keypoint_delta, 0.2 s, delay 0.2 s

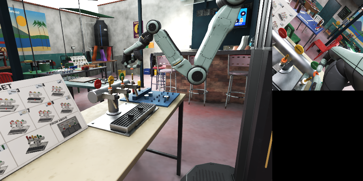R -30 113 943, -3 99 10, -93 -6 36, 3, tips 22 38 128, 25 69 131, 8 53 78, -13 51 69. Base. Camera 1149, -1 25 97, 100 4 0

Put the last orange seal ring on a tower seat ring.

R499518501498500499506501496t500503499i500495498m500500500r500500501 B500500500
